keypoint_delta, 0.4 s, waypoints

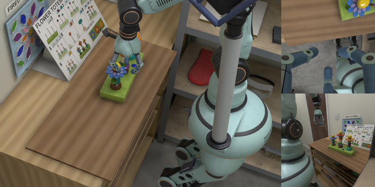R 29 1060 1076, 1 100 0, 88 -1 48, 42, tips 0 -29 147, 25 15 146, -25 15 146. Base. Camera 1378, 6 74 67, 100 -8 0

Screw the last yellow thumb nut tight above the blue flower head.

done
